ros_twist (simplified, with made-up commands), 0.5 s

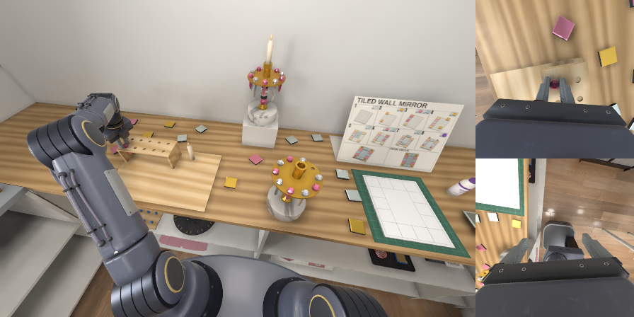R 118 -483 1193, 0 0 -100, -98 -21 0, 110. L 526 592 965, 8 25 -97, 96 -29 0, 19. Base. Head 8 49. Camera 49 11 1504, 65 9 -75, 14 -99 0

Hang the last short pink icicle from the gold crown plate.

right_twist: {linear: {x: 0.000, y: 0.000, z: 0.000}, angular: {x: 0.00, y: 0.00, z: 0.00}}
right_gripper: {position: 0.110}
left_twist: {linear: {x: -0.001, y: -0.015, z: 0.127}, angular: {x: 0.00, y: 0.01, z: -0.04}}
left_gripper: {position: 0.015}
cmd_vel: {linear: {x: 0.000, y: 0.000}, angular: {z: 0.000}}
head: {pan: 0.00, tilt: 0.00}
